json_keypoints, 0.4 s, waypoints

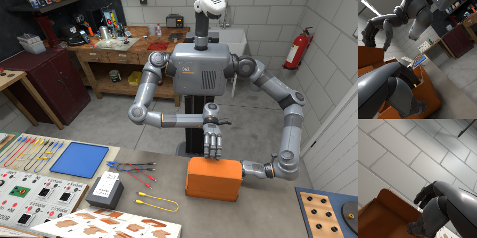R 520 84 255, 80 0 -60, 60 0 80, 44, tips 16 16 124, 26 77 125, 6 77 125, -15 77 121. L 475 203 62, -3 -50 -86, 3 86 -50, 32, tips 17 -23 123, 26 -71 125, 6 -71 124, -15 -71 121. Base. Camera 907 23 831, -70 -13 -70, -14 99 -4
{"right": {"points": [423.7, 84.0, 327.1, 500.5, 84.1, 229.6, 538.9, 84.2, 280.6], "thumb": [16.3, 16.5, 123.8], "index": [26.3, 77.0, 124.7], "middle": [5.6, 76.6, 124.5], "ring": [-15.3, 77.1, 120.9]}, "left": {"points": [478.3, 263.8, 165.9, 475.6, 225.9, 49.1, 473.9, 181.1, 75.3], "thumb": [16.8, -22.5, 123.4], "index": [25.7, -70.9, 124.5], "middle": [5.6, -71.0, 124.2], "ring": [-14.7, -70.8, 120.7]}, "base": [0.0, 0.0, 0.000]}

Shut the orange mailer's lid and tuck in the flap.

{"right": {"points": [403.4, 81.7, 318.2, 501.1, 81.9, 241.6, 526.2, 81.9, 300.0], "thumb": [16.5, 16.5, 123.8], "index": [26.1, 77.4, 124.2], "middle": [5.6, 76.7, 124.3], "ring": [-15.4, 76.9, 120.8]}, "left": {"points": [474.4, 264.2, 183.6, 473.6, 226.3, 66.9, 474.0, 181.6, 92.8], "thumb": [16.8, -22.5, 123.6], "index": [25.8, -70.7, 124.5], "middle": [5.6, -70.9, 124.2], "ring": [-15.2, -70.7, 120.7]}}
